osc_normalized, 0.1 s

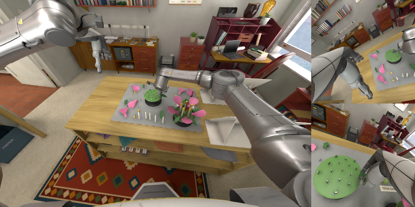R 777 -78 120, 11 13 -98, 85 -52 3, 3, tips 16 36 134, 17 63 135, 7 49 68, -11 47 60. L 587 194 483, 0 0 -100, -100 0 0, 104, tips 9 10 133, 25 -112 135, 6 -113 135, -11 -113 131. Base. Head -3 47. Camera 137 -3 695, 68 -4 -73, -5 -100 0

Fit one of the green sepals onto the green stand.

[0.001, 0.002, -0.008, 0.000, 0.000, 0.000, 1.00, 0.000, 0.000, 0.000, 0.000, 0.000, 0.000, 0.000, 0.000, 0.000, 0.000, 0.000, 0.000, 0.000, 0.000, 0.000, 0.000, 0.000, 0.000, -1.00, 0.000, 0.000, 0.000, 0.000, 0.000, 0.000, 0.000, 0.000, 0.000, 0.000, 0.000, 0.000, 0.000, 0.000, 0.000, 0.000, 0.000]
